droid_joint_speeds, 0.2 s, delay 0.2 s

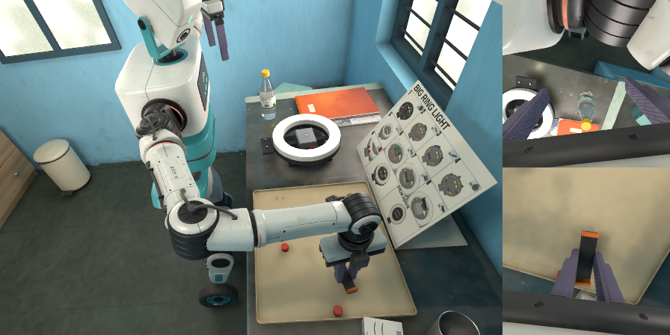R joints 100 72 -109 81 -86 81 -90, 461 -509 57, 0 0 -100, 99 15 0, 25. L joints 133 58 -69 132 -30 111 -69, 184 222 342, 0 0 -100, -35 93 0, 128. Torso joints 404. Base. Camera 294 -822 789, -4 70 -71, 99 -6 -11

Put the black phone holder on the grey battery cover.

[0.04, -0.26, 0.09, 0.56, 0.02, 0.07, 0.93, 1.00, 0.00, 0.01, 0.00, 0.02, 0.00, -0.01, 0.00, 0.00, 0.005, 0.000, 0.000, 0.00]
